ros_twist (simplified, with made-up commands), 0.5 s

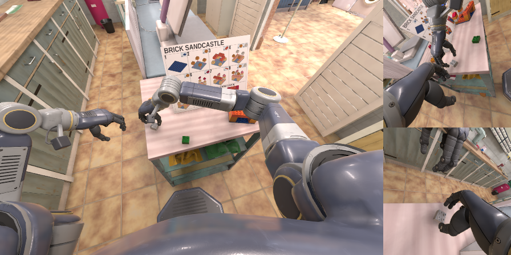R 470 109 899, 0 0 -100, 47 88 0, 47, tips 15 16 124, 24 78 126, 6 78 125, -10 40 66, -21 39 60. L 401 241 955, 1 -4 -100, -62 78 -4, 49, tips 15 -15 125, 24 -78 125, 7 -79 125, -10 -40 66, -21 -39 60. Base. Camera 102 -10 1389, 53 -9 -84, -17 -99 0

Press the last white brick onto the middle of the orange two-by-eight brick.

right_twist: {linear: {x: -0.002, y: 0.000, z: -0.051}, angular: {x: 0.00, y: 0.00, z: 0.00}}
right_gripper: {position: 0.013}
right_thumb: {thumb_x: -0.001, thumb_y: 0.026, thumb_z: -0.001}
right_index: {index_x: 0.000, index_y: -0.028, index_z: 0.000}
right_middle: {middle_x: 0.000, middle_y: -0.027, middle_z: 0.000}
right_ring: {ring_x: 0.000, ring_y: 0.000, ring_z: 0.000}
right_little: {little_x: 0.002, little_y: 0.000, little_z: 0.001}
left_twist: {linear: {x: 0.000, y: 0.000, z: 0.000}, angular: {x: 0.00, y: 0.00, z: 0.00}}
left_gripper: {position: 0.049}
left_thumb: {thumb_x: 0.000, thumb_y: 0.000, thumb_z: 0.000}
left_index: {index_x: 0.000, index_y: 0.000, index_z: 0.000}
left_middle: {middle_x: 0.000, middle_y: 0.000, middle_z: 0.000}
left_ring: {ring_x: 0.000, ring_y: 0.000, ring_z: 0.000}
left_little: {little_x: 0.000, little_y: 0.000, little_z: 0.000}
cmd_vel: {linear: {x: 0.000, y: 0.000}, angular: {z: 0.000}}
